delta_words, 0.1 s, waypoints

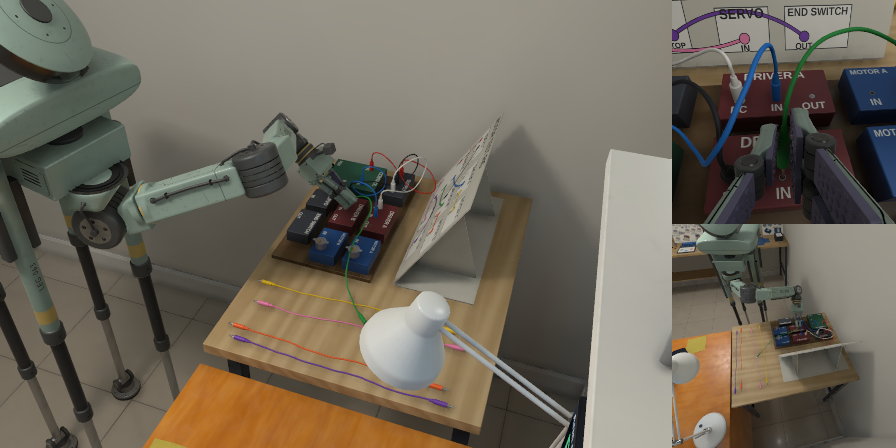R 33 976 1359, 71 61 -36, -44 -2 -90, 9. Base. Camera 1059, 0 61 79, 100 0 0

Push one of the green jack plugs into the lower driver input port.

R left 4 away 2 tipleft 1 close 9 B500500500
